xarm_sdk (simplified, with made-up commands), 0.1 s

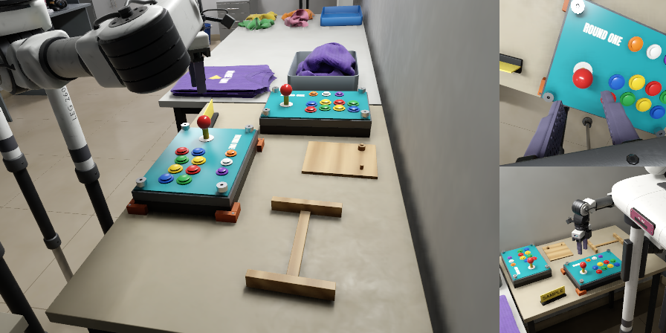R 464 240 196, 0 -1 -100, 67 -74 0, 42. Base. Camera 881 -501 480, -32 79 -52, 94 34 -7
arm.set_servo_cartesian([464.1, 240.0, 196.2, 179.8, 0.2, 42.0])
arm.set_gripper_position(321)
base.move(0.0, 0.0, 0.0)

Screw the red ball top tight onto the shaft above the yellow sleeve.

arm.set_servo_cartesian([464.2, 239.8, 198.3, 179.8, 0.3, 41.8])
base.move(-0.1, 0.0, 0.0)
